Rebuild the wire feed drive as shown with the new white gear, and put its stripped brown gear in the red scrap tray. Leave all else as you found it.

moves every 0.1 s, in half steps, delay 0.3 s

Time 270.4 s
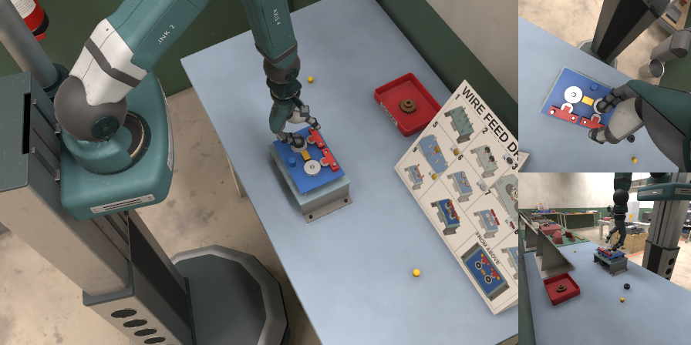C559 R493781441560580506421560492042t515517625i524574625m506575625e470635433

R502510490501628498500i501508501m501507502
R500510489501628498500i501509501m501508502
R497510490500626500500i501510501m501509503
R495510491500626500500i501511501m501510503
R492510493500628500500i501511501
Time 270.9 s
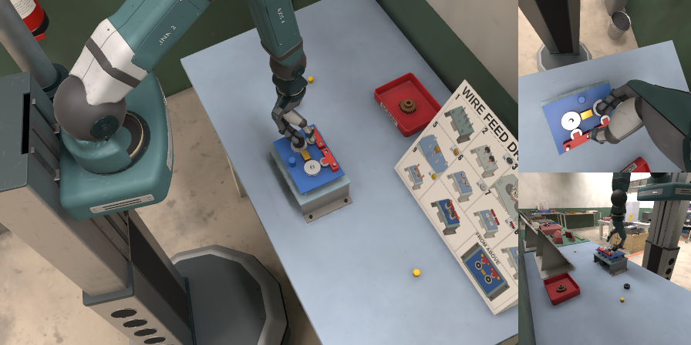C559 R491782437538580454449560561040t515517625i523571625m506572624e471637434

R491510494500630500500i502512501m501511503
R490512498499628502500i502513501m501511503
R488512502499626502500m501512503
R490512505499628502500i502514502
R491512507499628502500i502515502m501513504
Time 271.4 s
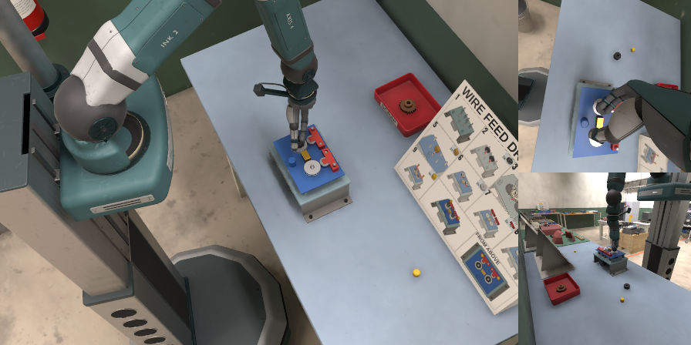C559 R487781436476580445532560573041t515517625i523572625m506573624e473637430

R491512507499628502500m501514504
R494512509499628502500i502516501
R496514511499628504500i502517500m501514503
R499514513499626504500m501514503
R500514511499626504500i503517500
